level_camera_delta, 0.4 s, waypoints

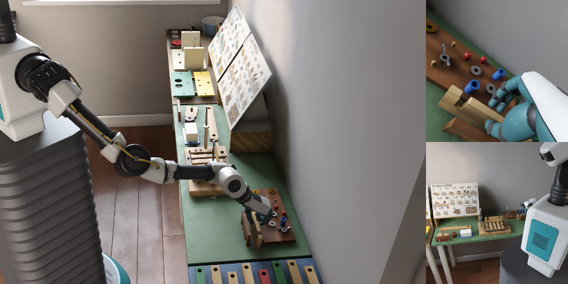R 186 1139 1171, 0 100 0, 99 0 11, 18, tips 15 30 125, 24 63 125, 6 64 125, -10 40 66, -21 39 60. Base. Camera 1195, 2 57 82, 100 -3 0

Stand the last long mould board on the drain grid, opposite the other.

R500500500500500500482t500506500i500491501m500492500r500500500l500500499 B500500500
